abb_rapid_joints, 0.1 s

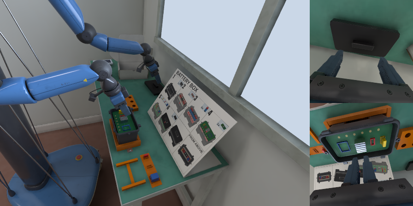R joints -25 -5 104 -3 -76 7, 456 -55 145, 37 12 -92, -31 95 0, 14. L joints 16 21 59 -3 -56 7, 623 376 86, 39 15 -91, -36 93 0, 86. Torso joints 789. Base. Camera 505 -624 621, 10 80 -60, 99 -6 8
T_ROB_R: MoveAbsJ [-24.5,-5.3,104.1,-2.5,-76.1,6.6], vmax, fine, tool0;
T_ROB_R: g_MoveTo 13.6;
T_ROB_L: MoveAbsJ [15.5,21.5,58.7,-3.0,-55.7,6.9], vmax, fine, tool0;
T_ROB_L: g_MoveTo 86.0;
Set_torso [789.2];
Set_base [0.0,0.0,0.0];

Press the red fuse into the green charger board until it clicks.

T_ROB_R: MoveAbsJ [-16.3,-3.7,101.9,0.5,-75.4,-1.8], vmax, fine, tool0;
T_ROB_R: g_MoveTo 25.6;
Set_base [0.1,0.0,0.0];
